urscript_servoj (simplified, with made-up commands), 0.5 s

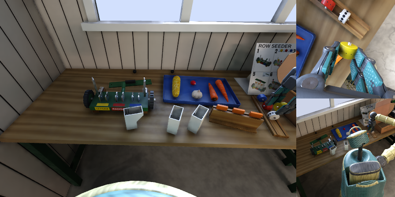R joints 123 61 72 115 108 92 112, 640 -298 142, 4 1 -100, -86 -51 -4, 35. Torso joints 420. Base. Camera 128 31 495, 69 28 -67, 38 -93 0
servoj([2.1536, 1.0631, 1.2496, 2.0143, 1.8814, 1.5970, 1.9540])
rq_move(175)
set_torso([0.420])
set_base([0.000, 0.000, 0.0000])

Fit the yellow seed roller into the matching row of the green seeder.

servoj([2.1316, 0.8815, 1.3818, 2.1037, 1.9283, 1.5386, 1.5951])
rq_move(193)
set_base([0.000, 0.000, -0.0005])
